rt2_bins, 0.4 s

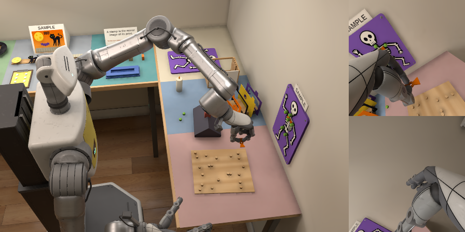R 434 -405 294, 84 54 3, 54 -84 0, 104, tips 9 -10 133, 25 112 135, 7 113 135, -11 113 131. L 693 -105 210, 7 -9 -99, -99 7 -7, 0, tips 18 -40 122, 19 -62 124, 7 -48 72, -11 -45 64. Base. Camera 303 -826 1233, 12 65 -75, 98 -18 0

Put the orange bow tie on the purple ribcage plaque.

0 128 128 128 128 128 128 0 128 128 128 128 128 128 128 128 128 128 128 128 126 159 152 128 128 128 255 128 128 128 128 127 129 128 128 127 128 128 127 128 128 128
